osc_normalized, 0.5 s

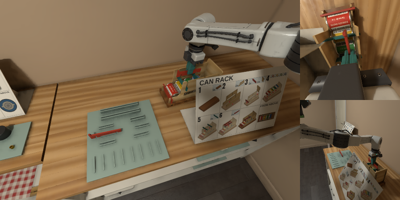R 920 -260 154, 0 0 -100, 99 -12 0, 5. Base. Camera 510 162 612, 56 -27 -79, -43 -90 0

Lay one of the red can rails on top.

[0.005, 0.009, -0.077, 0.000, 0.000, 0.000, 0.99, 0.000, 0.000, 0.000]
